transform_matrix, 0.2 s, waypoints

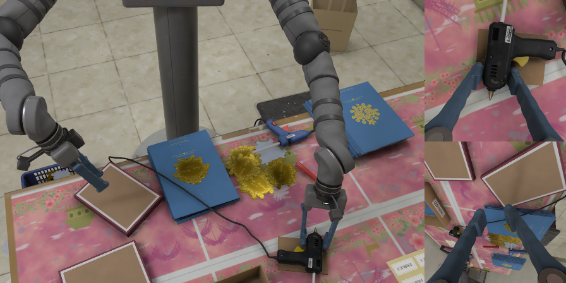R 660 -190 187, 6 43 -90, -87 -42 -26, 32. L 768 364 25, 39 -8 -92, -22 -98 0, 42. Camera 1278 51 1109, -62 4 -78, 5 100 1
right matrix: 0.493 -0.867 0.064 0.660 -0.799 -0.423 0.427 -0.190 -0.343 -0.262 -0.902 0.187; gripper: 0.032
left matrix: 0.895 -0.217 0.389 0.768 -0.200 -0.976 -0.083 0.364 0.398 -0.004 -0.918 0.025; gripper: 0.042

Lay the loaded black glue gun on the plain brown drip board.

right matrix: 0.493 -0.867 0.069 0.659 -0.803 -0.422 0.422 -0.190 -0.336 -0.263 -0.904 0.187
left matrix: 0.894 -0.216 0.392 0.768 -0.199 -0.976 -0.083 0.364 0.401 -0.004 -0.916 0.027; gripper: 0.057
